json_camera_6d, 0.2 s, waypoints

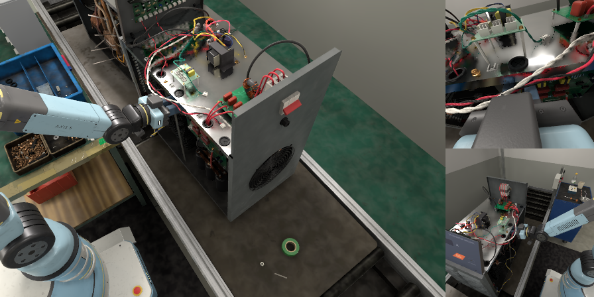R -129 -143 970, 75 -35 56, 62 66 -42, 21. Camera 1184, -1 -54 -84
{"arm": {"position": [-0.129, -0.143, 0.970], "rotation": [0.224, -0.662, -0.715, 0.620, 0.663, -0.420], "gripper": 0.021}}

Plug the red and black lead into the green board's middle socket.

{"arm": {"position": [-0.131, -0.141, 0.968], "rotation": [0.229, -0.655, -0.720, 0.624, 0.667, -0.408], "gripper": 0.021}}
